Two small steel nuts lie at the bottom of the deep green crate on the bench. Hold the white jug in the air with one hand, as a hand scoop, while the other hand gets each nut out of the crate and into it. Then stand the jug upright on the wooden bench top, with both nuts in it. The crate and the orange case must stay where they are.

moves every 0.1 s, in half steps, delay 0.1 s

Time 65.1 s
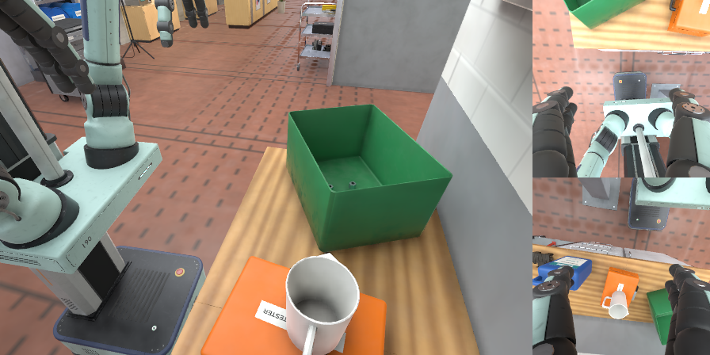C540 R431533317500600500516500599152t500408677i515590678m485590678e350501323 L452534422500600500484500401152t500592677i515409678m485409678e390499477

hold
R510510500498502496500t500504500i500497500m500497500 L510508498500498500500t500496500i500504500m500504500
R526528501494506490500t500507500i500493500m500493500 L528520497498496498500t500493500i500508500m500508500
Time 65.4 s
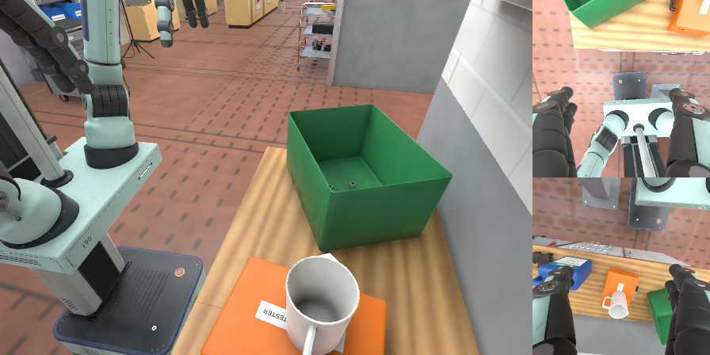C540 R431533317500600500516500599152t500408677i515590678m485590678e350501323 L452534422500600500484500401152t500592677i515409678m485409678e390499477

R544546501490510484500t500510500i500490500m500490500 L550534493498494498500t500490500i500510500m500510500
R556558503488514478500t500510500i500490500m500490500 L564544489498494496500t500490500i500510500m500510500
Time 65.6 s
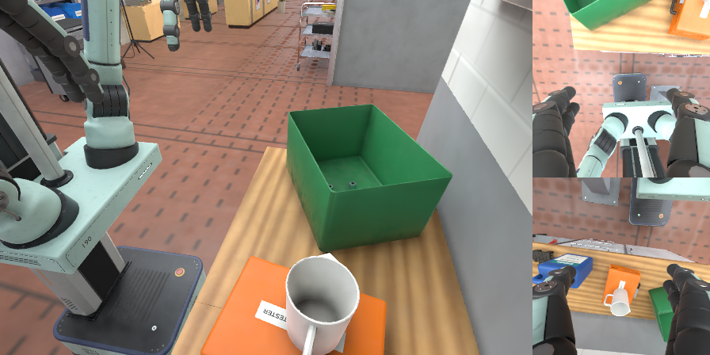C540 R434537317504600497519502598148t500414677i515585679m485585679e350501323 L455537422501600499486500401148t500587677i515416678m485416678e391500476

R566566505487516474500t500508503i500494502m500494502 L574550488498492496500t500491500i500510500m500510500
R570570505487516472500t500497500i500501500m500501500 L578554488498490496500t500493500i500510500m500510500
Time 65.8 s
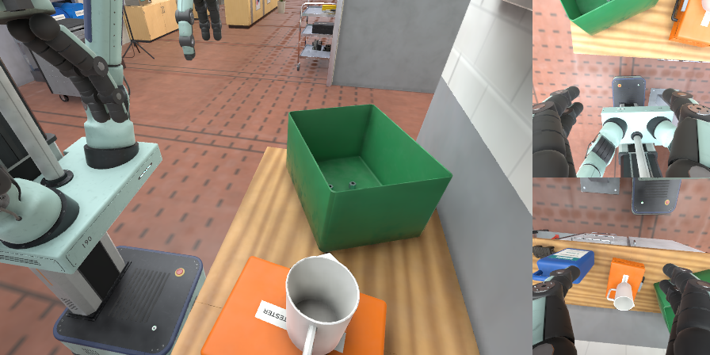C540 R441543317512599492524505597135t500420677i515578679m485578679e348501321 L463542421502600499488499401135t500580677i515422678m485422678e394500474

R574574505487516470500t500498499i500499499m500499499 L584556490496490494500t500494500i500511500m500511500
R578578506485518468500t500500498 L586558488496490494500t500494500i500511500m500511500
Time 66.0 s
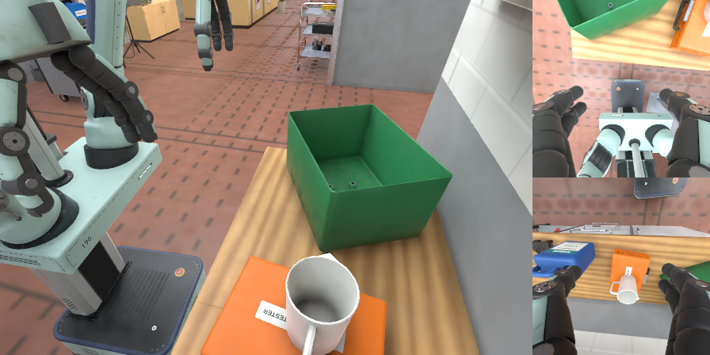C540 R448551317520597486531507595137t500419678i515579679m485579679e348501321 L471547419503600499492499400125t500575677i515428678m485428678e399502471

R578580506485518466500t500504499 L586560488496488494500t500493500i500511500m500511500
R578582506485518466500t500514502i500492502m500492502 L588560486498488494500t500493500i500504500m500504500
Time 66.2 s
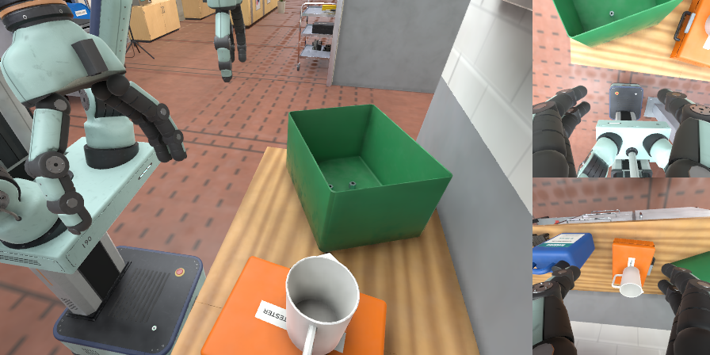C540 R457559317529593479538509592134t500420677i515577678m485577678e348501321 L480553418504600498496498400114t500572677i515435678m485435678e404504469

R578580506485518468500t500501500i500501500m500501500 L588560488498490492500t500492500i500504500m500504500
R576578506485518470500i500501500m500501500 L586558488496490492500t500492500
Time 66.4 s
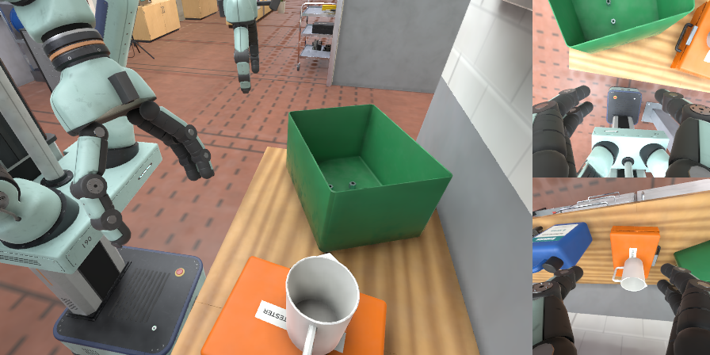C540 R465567318537588472545509589124t500427678i515574679m485574679e350500324 L489560416506600498500498400106t500567677i515439678m485439678e409506466

R574574505485516470500e553488567 L582556488496490494500t500498500i500506500m500506500
R568570505485514472500 L576550490496490494500t500503500i500501500m500501500
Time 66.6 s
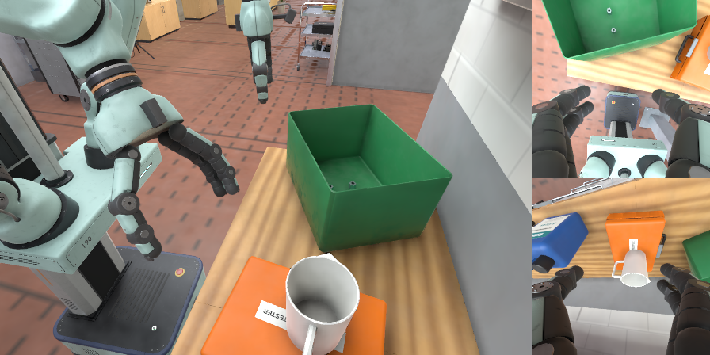C540 R473575318544582464552510585130t500423677i515576679m485576679e355499329 L498566415508600497503496400100t500563677i515440678m485440678e415509463

R564566505487514474500 L572548489498492494500t500500499
R560562503489514474500 L566544489498492494500t500498500i500501500m500501500
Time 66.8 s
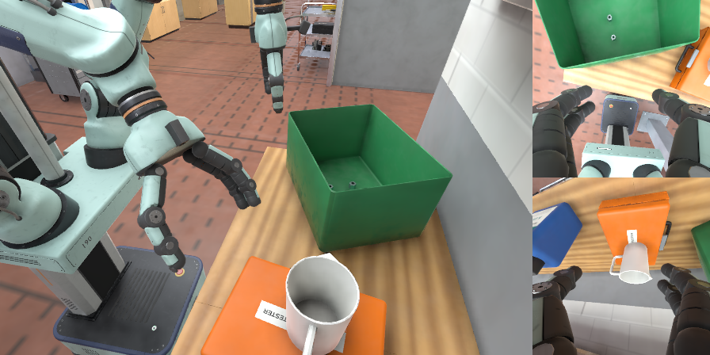C540 R480582318549576457557509582132t500422677i515576679m485576679e361498337 L506571414510599496507495400100t500565677i515442678m485442678e420513460

R558558503488512476500 L562542489498492494500t500485500i500510500m500510500
R554556501488512478500 L560540491498492496500t500498500i500499500m500499500
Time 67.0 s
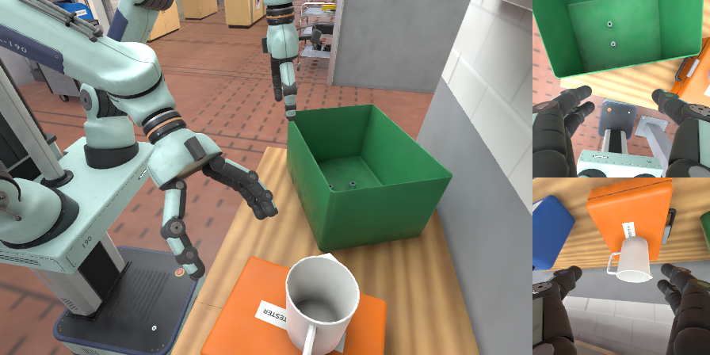C540 R487588318553570452562507578132t500422677i515576678m485576678e369498346 L512576413511599496509495401098t500562677i515442678m485442678e425517457

R552556503488512480500 L558538491496494496500t500500499i500497500m500497500
R552554503488510480500e580538596 L556540491498494496500
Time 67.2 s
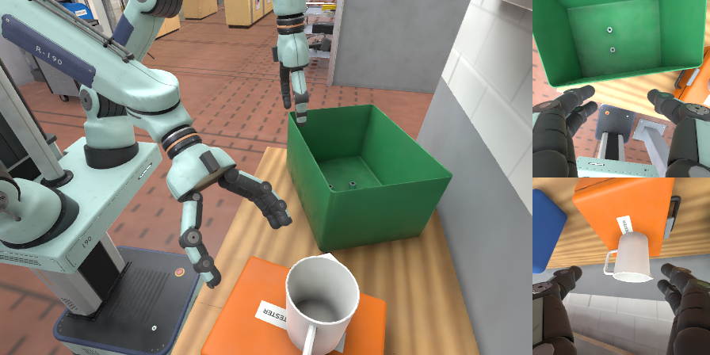C540 R492594318555564447566505575132t500422677i515576678m485576678e377500356 L518580412512599496512494401089t500557677i515445678m485445678e430521454

R552554503488510480500e581544572 L556538493498494496500t500502500
R548550503490510482500e575546552 L550534491498494496500
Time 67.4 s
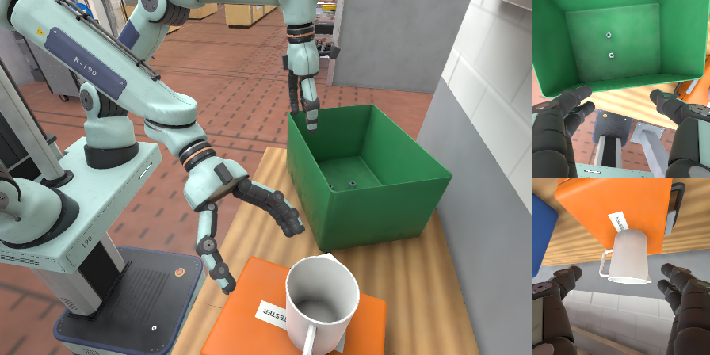C540 R497600319557558442569503572132t500422677i515576678m485576678e385504366 L524584411513599495514493401096t500560676i515442678m485442678e434525452

R542544501490508484500e567546545 L544530491498494496500
R530530503492506488500 L532522495
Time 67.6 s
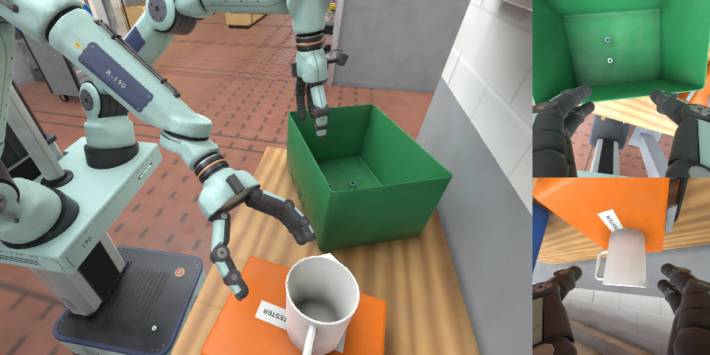C540 R502605319558552438572501569132t500422677i515576678m485576678e394509371 L530588410514599495516492402097t500560677i515441678m485441678e438530450

R514514502
L502500500500500498500
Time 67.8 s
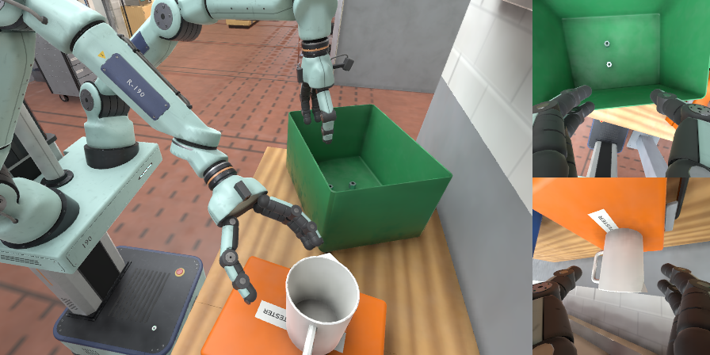C540 R505608319559549436574500568132t500422677i515576678m485576678e399513376 L533590410515599495517492402097t500560677i515441678m485441678e441534448

hold
hold
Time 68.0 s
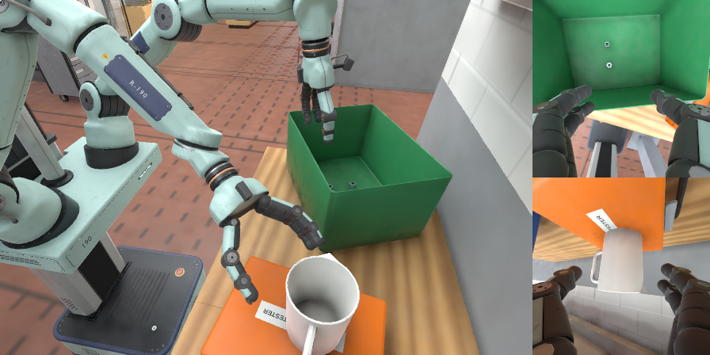C540 R505607319559548436574500568132t500422677i515576678m485576678e400514376 L533590410516599495517492402097t500560677i515441678m485441678e441534448

hold
R510508488500502500500 Lt500498500i500501500m500501500
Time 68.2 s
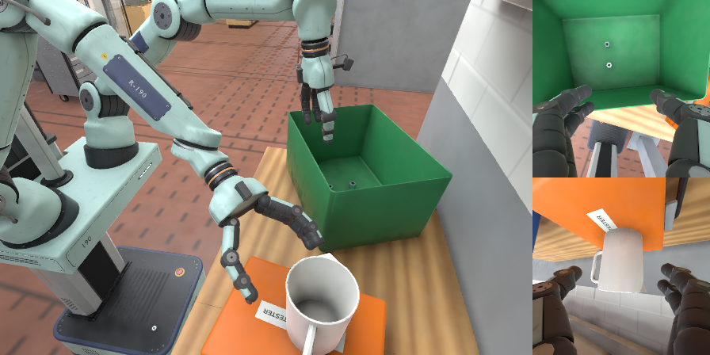C540 R505607319559548436573500568132t500422677i515576678m485576678e400514376 L533590410516599495517492402097t500560677i515441678m485441678e441534448

R522516476500504500500 Lt500494500i500505500m500505500
R537526463500506500500 Lt500491500i500508500m500508500
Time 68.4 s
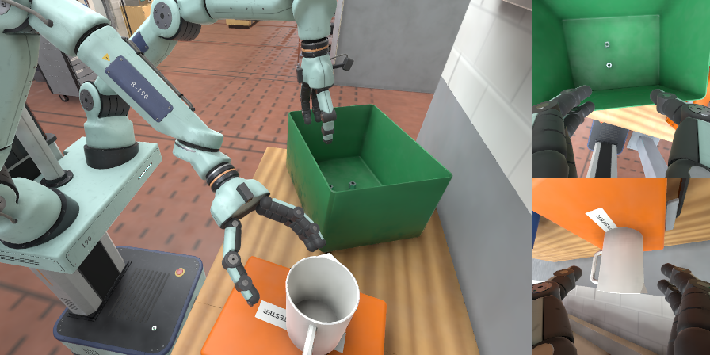C540 R507608317559548435574500567132t500422677i515576678m485576678e401514376 L532590410516599495517492402096t500560677i515442678m485442678e441534448

R543530459t500502500i500499500m500499500 Lt500490500i500511500m500511500
R537528461500504498500t500506500i500496500m500496500 Lt500492500i500511500m500511500
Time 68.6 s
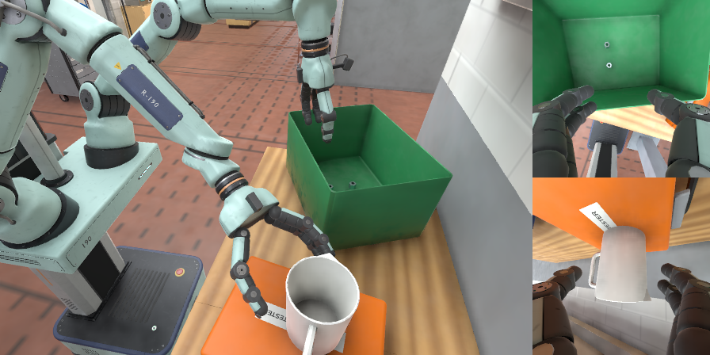C540 R511611313557548434576500565132t500422677i515576678m485576678e405517376 L533590410516599495517492402085t500554677i515447678m485447678e441534448

R531522467 Lt500491500i500512500m500512500
R525516474i500496500m500496500 Lt500490500i500512500m500512500
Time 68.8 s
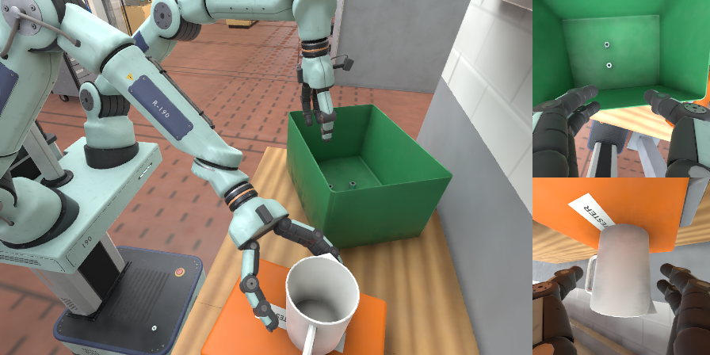C540 R514614309556548433577500564126t500425677i515574678m485574678e410521374 L533590410516599495517492402073t500549677i515453678m485453678e441534448

R518514478502500500500i500496500m500496500 Lt500489500i500512500m500512500
R510508488t500501500i500496500m500496500 Lt500490500i500505500m500505500
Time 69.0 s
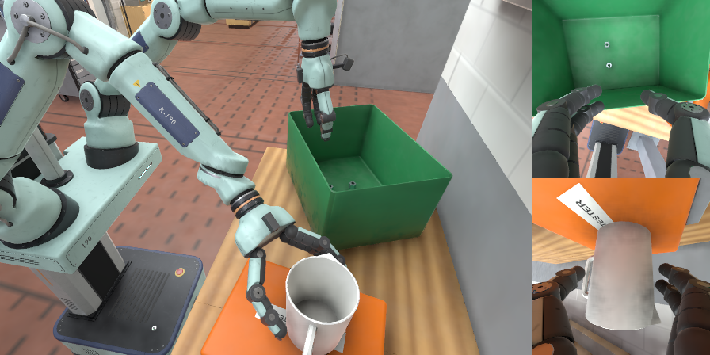C540 R517616307556548433577500564122t500428677i515572678m485572678e413523373 L533590410516599495517492402060t500543677i515461678m485461678e441534448

R502504496500500500500t500502500i500496500m500496500 Lt500495500i500505500m500505500
Rt500503500i500496500m500496500 Li500502499m500502499
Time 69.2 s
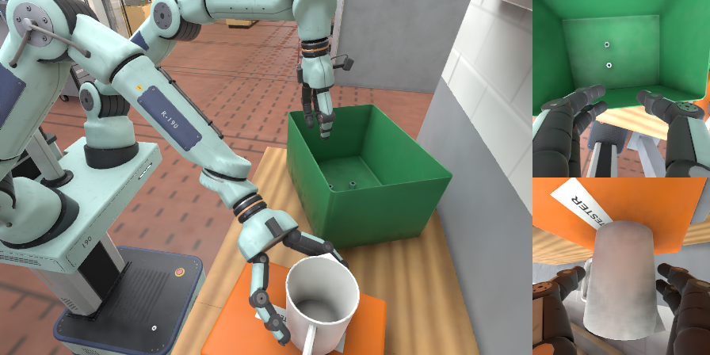C540 R518617306556549433577499564119t500428677i515570678m485570678e415524372 L533590410516599495517492402050t500537677i515465678m485465678e441534448

Rt500503500i500496500m500496500 Lt500495499i500506499m500506499
Rt500503500i500496500m500496500 Lt500498500i500502500m500502500
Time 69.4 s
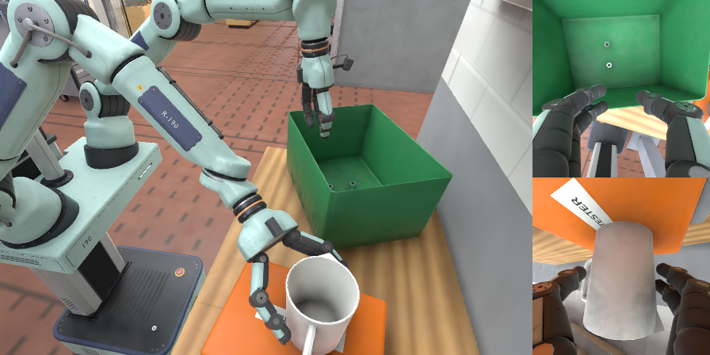C540 R518617306556548433577500564115t500430677i515567678m485567678e415525372 L533590410516599495517492402047t500536677i515466678m485466678e441534448

Rt500503500i500496500m500496500 Lt500494498i500504499m500504499
R500498500t500503500i500496500m500496500 Lt500501500i500499500m500499500
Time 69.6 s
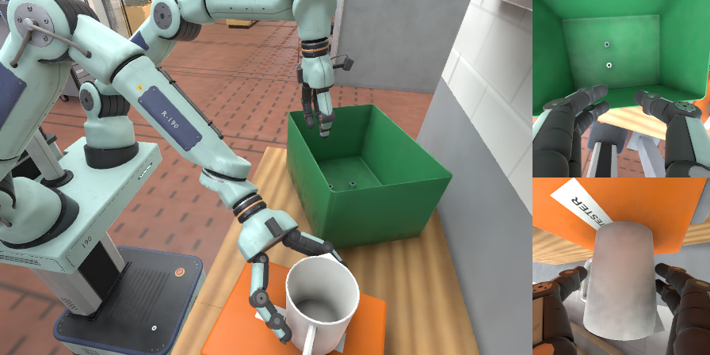C540 R518617306556548433577500564110t500432677i515565678m485565678e415525372 L533590410516599495517492402042t500533676i515469678m485469678e441534448

Rt500503500i500496500m500495500
Rt500503500i500495500m500495500
Rt500503500i500495500m500495500
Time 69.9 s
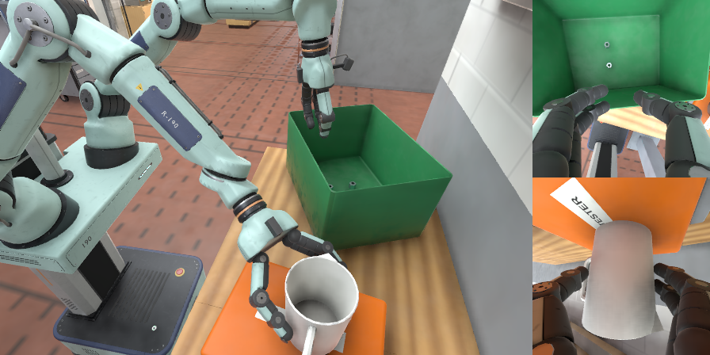C540 R518617306556548433577500564106t500434677i515562678m485563678e415525372 L533590410516599495517492402042t500533676i515469678m485469678e441534448

Rt500504500i500495500m500500499
Rt500499500i500495500m500501500
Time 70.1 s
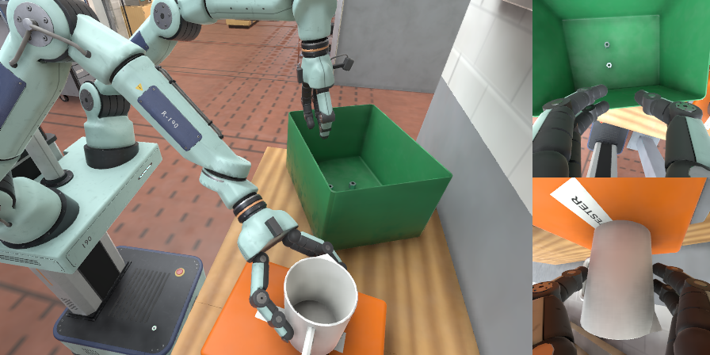C540 R518617306556548433577500564102t500435677i515559678m485560678e415525372 L533590410516599495517492402043t500534676i515468678m485468678e441534448

Rt500501500i500499500m500499500
Rt500506500i500496500m500495500
Rt500512500i500493500m500491500
R498488500t500515500i500490500m500489500 L510498504498500496500t500497500i500503500m500503500
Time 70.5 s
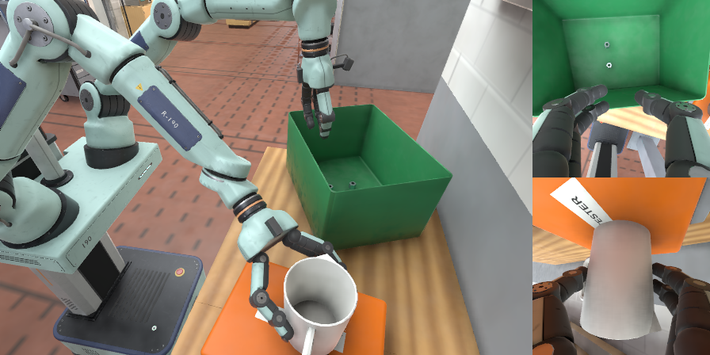C540 R518617306556548433577500564100t500436677i515558678m485560678e415525372 L533590410516599495517492402043t500534676i515468678m485468678e441534448

R498466502 L526496511498498490500t500496500i500504500m500504500
R488452520494496504500t500515500i500488500m500487500 L548496519496498484500t500496500
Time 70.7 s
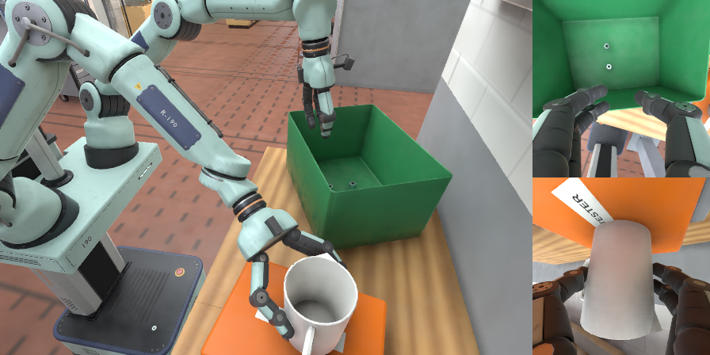C540 R518615306556548433577500564099t500437677i515557678m485559678e414524372 L534590410518598494517491402041t500533676i515469678m485469678e441534448

R471454547484490510500 L568496525494498476500i500501500m500501500
R459472571478484514500 L575510532494498476500
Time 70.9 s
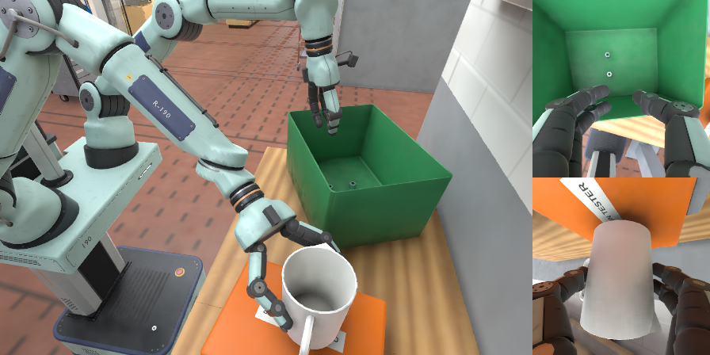C540 R516610308557548433575503566098t500437677i515557678m485559678e411521372 L540589412524597493517489402036t500530676i515471678m485471678e441534449

R454486583474482515500 L567534531494498482500t500499500i500501500m500501500
R454498585472482517500 L548564523498500492500t500494498i500505499m500505499
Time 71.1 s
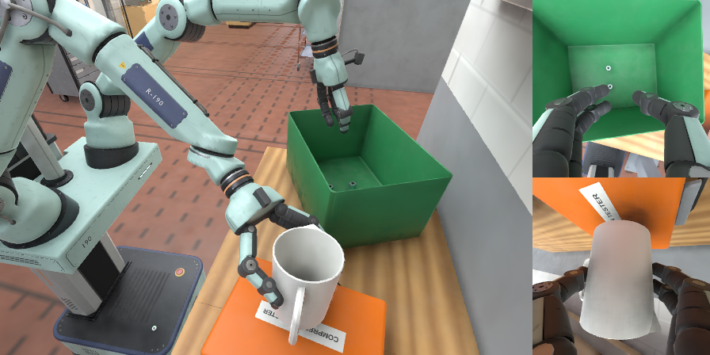C540 R511607316559545433570512570098t500437677i515557678m485559678e406518377 L548591416531595492517486402036t500530676i515471678m485471678e443536451

R456504585472482517500e462504577 L520588510502500504500t500500501i500500501m500500501
R458508585472482517500 L500598506504500512500t500496499i500503499m500503499
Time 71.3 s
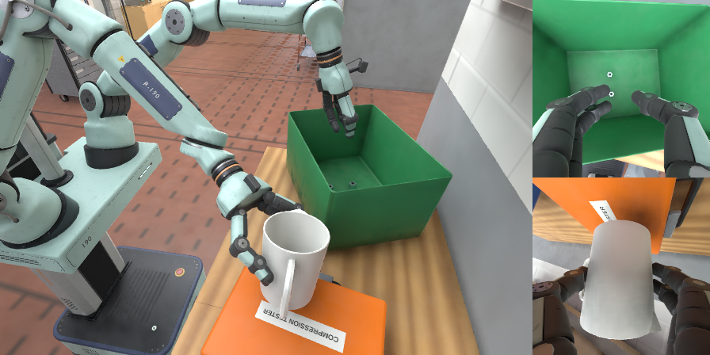C540 R507607325561542432564524573098t500437677i515557678m485559678e402517384 L552598418532594491517485402031t500527675i515474677m485474677e445538453

R460510587472482517500 L492598504504500516500t500502501i500499501m500499501
R464514587472482517500 L490598506506500518500
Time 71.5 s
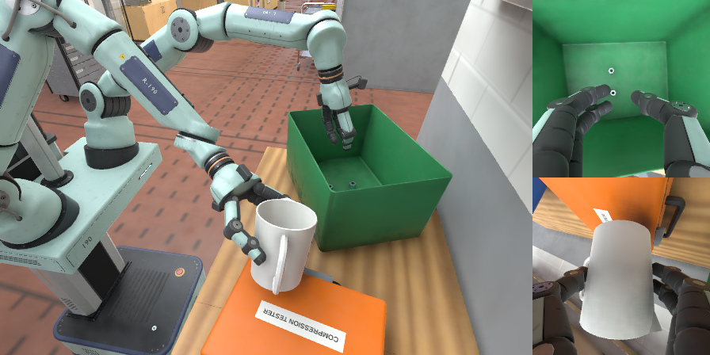C540 R502608334563539433558535574098t500437677i515557678m485559678e398518392 L551608418528596493517488402030t500527676i515474677m485474677e448543453

R466518589472482517500 L490600504506500518500
R468522587472482517500 L490596504504500518500
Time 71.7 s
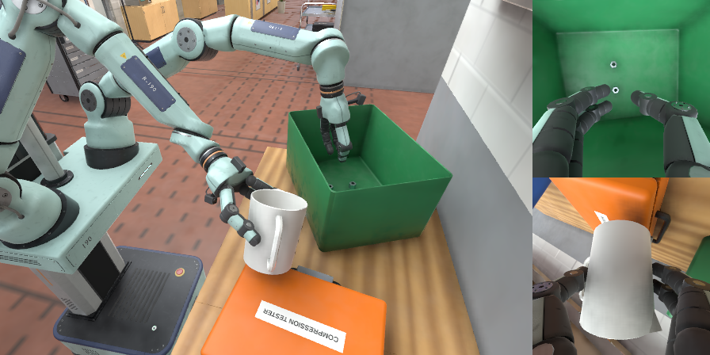C540 R499610343565536433550546573098t500437677i515557678m485559678e394519399 L550619419521598495518491402032t500528676i515473678m485473678e450548451

R472522585474484515500 L492590504504500516500t500501500
R479520574478486514500 L494578504504500514500
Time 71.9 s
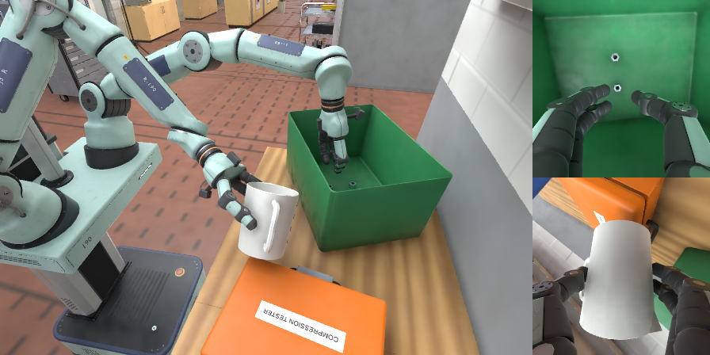C540 R496612353568533434542556571098t500437677i515557678m485559678e391521406 L549629419515599496519493402033t500528676i515473678m485473678e453554450

R485516556484488512500 L494558502504500510500
R489510534490492508500 L496534500502500506500
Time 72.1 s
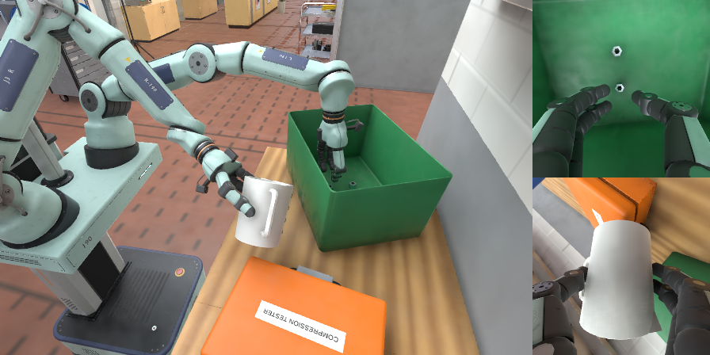C540 R494614360569531435536564569098t500437677i515557678m485559678e388524412 L548637420510599497519496402034t500529676i515473678m485473678e456561448

L498514500
L500504500
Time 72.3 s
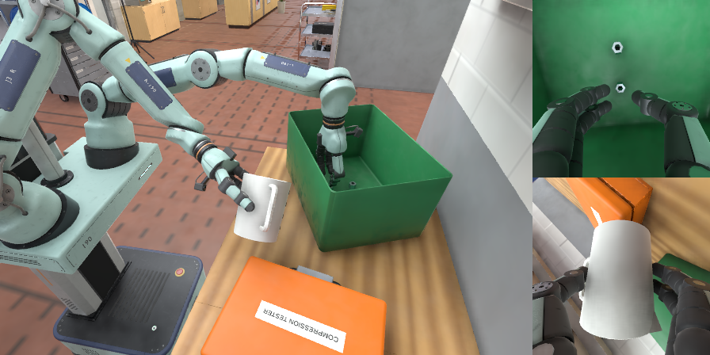C540 R493614363570531436532566567098t500437677i515557678m485559678e387525414 L548639420508600498519496402034t500529676i515473678m485473678e457565447

hold
R500500500
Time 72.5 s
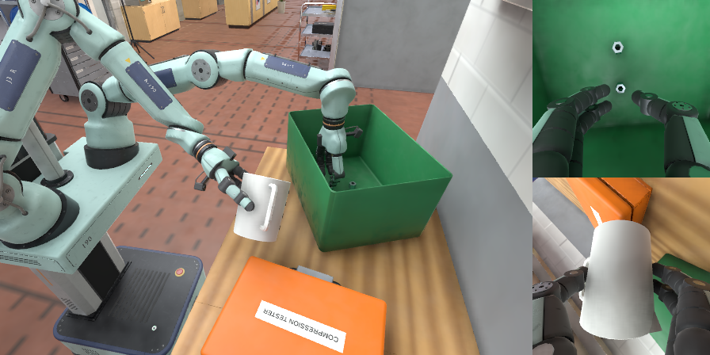C540 R493615363570531436532566567098t500437677i515557678m485559678e387525414 L548640420508600498519496402034t500529676i515473678m485473678e457565447

hold
hold
L498516500t500499500i500502500m500502500
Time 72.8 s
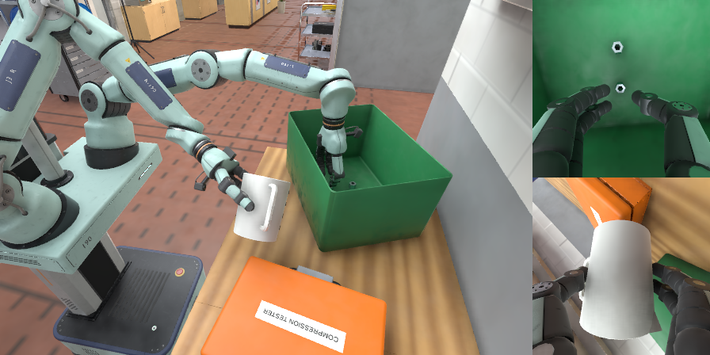C540 R493615363570531436532566567098t500437677i515557678m485559678e387525414 L548640420508600498519496402034t500529676i515473678m485473678e457565447

L498534500i500501500m500501500
L498542500t500496499i500504499m500504499e510514508
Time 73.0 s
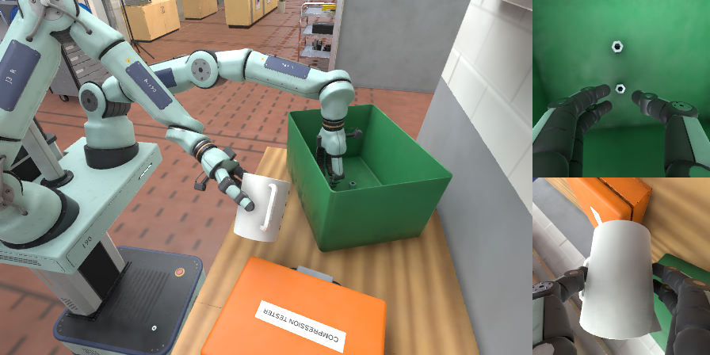C540 R493615363570531436532566568098t500437677i515557678m485559678e387525414 L547642420508600498519496402033t500529676i515473678m485473678e457565447

L500538498t500498500i500503500m500503500e510516506
L500532498500500500500t500495500i500506500m500506500
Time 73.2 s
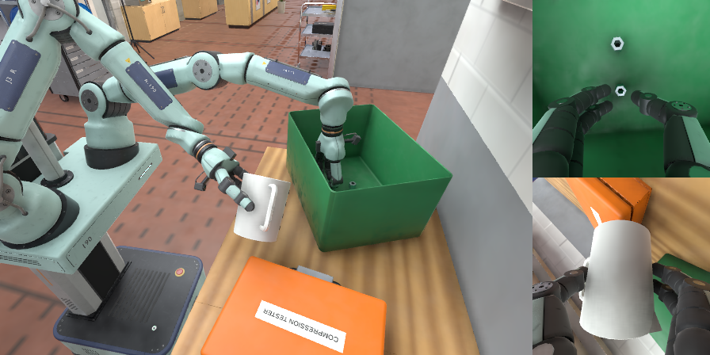C540 R493615363570531436532566568098t500437677i515557678m485559678e387525414 L547646420508600498519497402029t500527676i515475678m485475678e458567448

L498528500t500493501i500508500m500508500
L498518500t500490501i500505500m500505500
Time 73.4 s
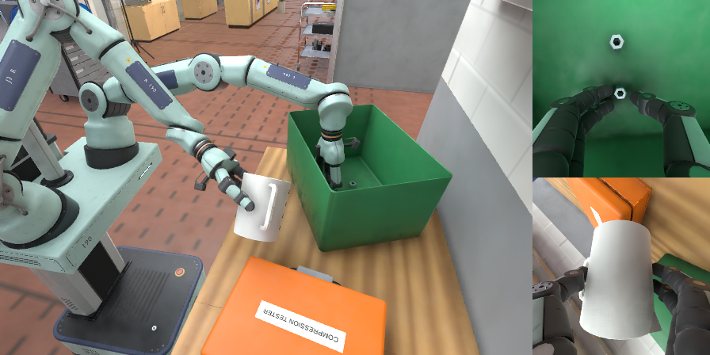C540 R493615363570531436532566568098t500437677i515557678m485559678e387525414 L547649419508600498519497402024t500525676i515478678m485478678e458568448

Lt500496500i500505500m500505500
Li500505500m500504500
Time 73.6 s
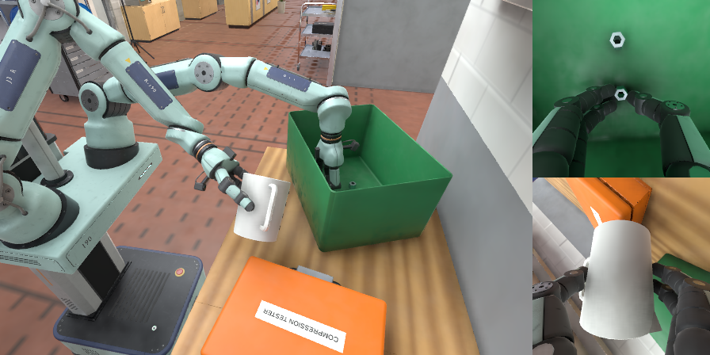C540 R493615363570531436532566568098t500437677i515557678m485559678e387525414 L547651420508600498519497402015t500519677i515481678m485482678e458568449

Lt500498499i500503499m500502500
Lt500494498i500504498m500502499
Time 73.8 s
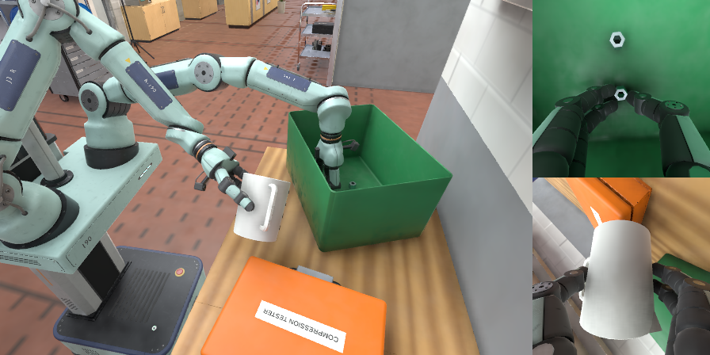C540 R493615363570531436532566568098t500437677i515557678m485559678e387525414 L547651420508600498519497402014t500520677i515483679m485484678e458568449

L500500500
L500496500t500493497i500505498
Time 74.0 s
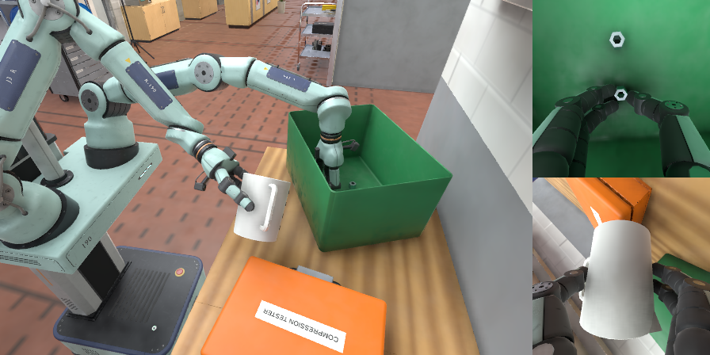C540 R493615363570531436532566568098t500437677i515557678m485559678e387525414 L547651419508600498519497402012t500518677i515482678m485485677e458568449

L502484500t500494498m500502499
L500456500t500495498i500507498
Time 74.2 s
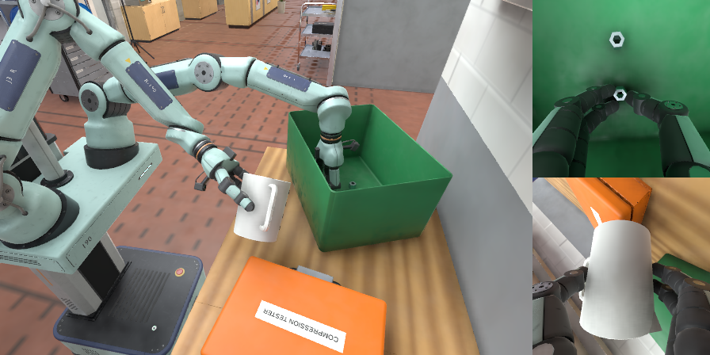C540 R493615363570531436532566568098t500437677i515557678m485559678e387525414 L547650419508600498519497402011t500517676i515482678m485485677e458568449

L500432500t500496499
L500426500
